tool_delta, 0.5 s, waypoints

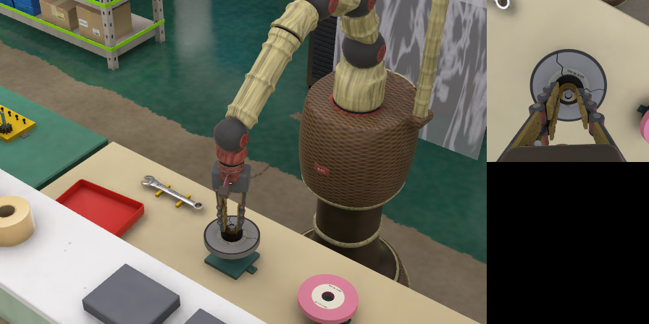R -29 1289 1383, 0 100 -1, 99 0 -17, 29. Camera 1431, 0 62 79, 100 0 0

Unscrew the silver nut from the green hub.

R500500500500500520485
